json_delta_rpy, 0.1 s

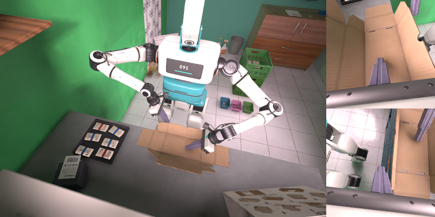R 303 -35 42, 0 47 -88, 100 6 4, 0. L 428 130 20, 11 -62 -78, -99 -8 -7, 0. Base. Camera 906 124 878, -63 -20 -75, -32 95 2

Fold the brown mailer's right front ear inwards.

{"right": {"position": {"x": 10.1, "y": -8.4, "z": -0.4}, "rotation": {"roll": -0.7, "pitch": -1.3, "yaw": -0.2}}}
